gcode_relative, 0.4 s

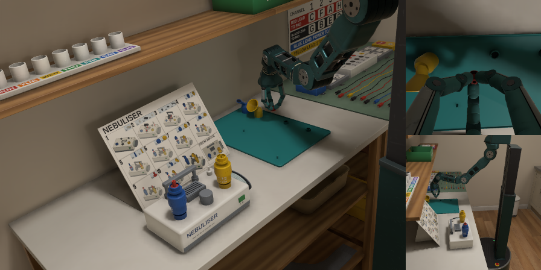R 622 -113 80, -3 -1 -100, -93 36 3, 5, tips 0 -10 152, 11 6 152, -9 5 152. Base. Camera -642 886 827, 78 -41 -47, -52 -84 -13

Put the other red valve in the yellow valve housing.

G91 G1 X-40.9 Y80.3 Z32.7 A-0.1 B1.8 C6.1 S0.0
